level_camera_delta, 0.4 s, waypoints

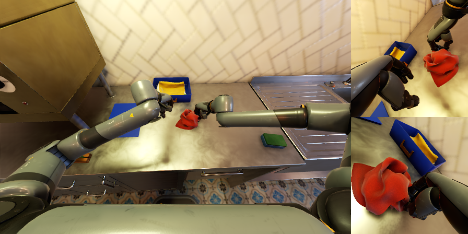R 145 549 439, 0 100 0, -44 0 90, 0, tips 18 41 122, 25 59 123, 6 52 124, -13 40 59. L -46 443 388, 0 100 0, -39 0 -92, 40, tips 16 -19 124, 26 -75 125, 6 -75 125, -13 -40 67. Base. Head 0 52. Camera 1466, 0 78 62, 100 0 0

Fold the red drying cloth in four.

R506469499499501500500t503526487i499491496m500486492r500501498 L500501501500500500501t500500500i500500500m500500500r500500500 B500500500
